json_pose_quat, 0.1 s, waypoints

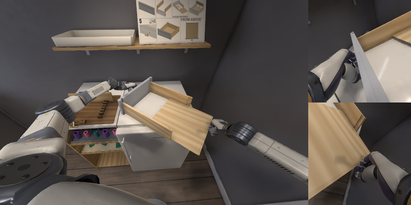R 571 -161 14, 7 2 -100, 95 30 7, 5, tips 15 37 125, 21 56 125, 4 57 125, -13 58 122, -27 60 109. L 688 408 51, 18 -31 -93, -94 21 -25, 26, tips 15 -26 124, 21 -67 125, 4 -68 125, -13 -68 122, -27 -70 109. Base. Head 22 43. Camera 127 31 574, 68 27 -68, 37 -93 0
{"right": {"position": [0.571, -0.161, 0.014], "rotation": [0.020, 0.592, 0.805, 0.029], "gripper": 0.005, "thumb": [0.015, 0.037, 0.125], "index": [0.021, 0.056, 0.125], "middle": [0.004, 0.057, 0.125], "ring": [-0.013, 0.058, 0.122], "little": [-0.027, 0.060, 0.109]}, "left": {"position": [0.688, 0.408, 0.051], "rotation": [0.024, 0.602, -0.777, 0.181], "gripper": 0.026, "thumb": [0.015, -0.026, 0.124], "index": [0.021, -0.067, 0.125], "middle": [0.004, -0.068, 0.125], "ring": [-0.013, -0.068, 0.122], "little": [-0.027, -0.070, 0.109]}, "base": [0.000, 0.000, 0.000], "head": [0.382, 0.749]}

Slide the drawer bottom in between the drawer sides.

{"right": {"position": [0.581, -0.113, 0.019], "rotation": [0.014, 0.598, 0.801, 0.037], "gripper": 0.007, "thumb": [0.015, 0.036, 0.125], "index": [0.021, 0.059, 0.126]}, "left": {"position": [0.688, 0.407, 0.051], "rotation": [0.026, 0.600, -0.779, 0.179], "gripper": 0.027}, "base": [0.000, 0.000, -0.001], "head": [0.371, 0.750]}
